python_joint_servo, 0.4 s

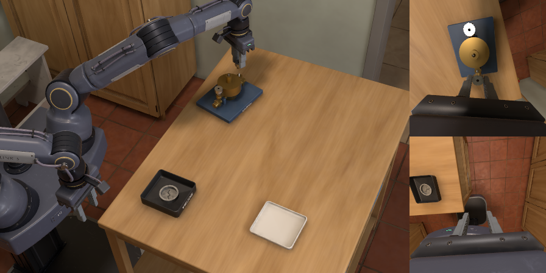R joints -22 10 4 108 -20 71 34, 364 -129 238, 0 0 -100, 0 -100 0, 40. L joints 17 51 -73 56 42 80 172, 420 634 137, 0 0 -100, -88 47 0, 26. Torso joints 509. Base. Camera 1070 -698 1408, -35 57 -74, 89 46 -6
right.servo_j([-0.382, 0.177, 0.070, 1.891, -0.345, 1.246, 0.589])
right.gripper.move(0.040)
left.servo_j([0.288, 0.892, -1.274, 0.977, 0.738, 1.404, 3.004])
left.gripper.move(0.026)
torso.move(0.509)
base.move(0.000, 0.000, 0.000)

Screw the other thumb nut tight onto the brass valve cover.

left.servo_j([0.297, 0.912, -1.258, 0.996, 0.748, 1.370, 2.996])
left.gripper.move(0.000)
